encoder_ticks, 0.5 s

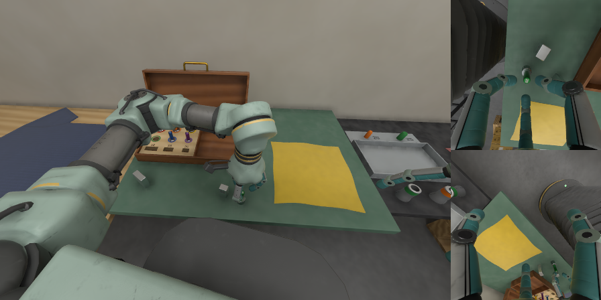R joints 115 72 -93 130 -114 124 77, 336 -334 1057, 0 1 -100, -50 87 1, 142, tips 0 -82 147, 71 41 147, -71 41 147. L joints 81 19 -80 125 -138 126 111, 356 34 940, 0 0 -100, 63 77 0, 36, tips 0 26 146, 23 -13 146, -22 -13 147. Torso joints 354. Base. Head 15 48. Camera 101 18 1387, 64 17 -75, 25 -97 0
3352,2865,988,3530,746,3463,2920,142,0,-82,147,71,41,147,-71,41,147,2968,2263,1141,3467,481,3480,3311,36,0,26,146,23,-13,146,-22,-13,147,354,0,0,2048,2214,2595

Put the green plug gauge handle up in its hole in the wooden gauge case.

3352,2865,988,3530,746,3463,2919,142,0,-82,147,71,41,147,-71,41,147,2929,2274,1107,3462,443,3447,3312,37,0,26,146,23,-13,146,-23,-13,147,354,0,0,2048,2212,2595
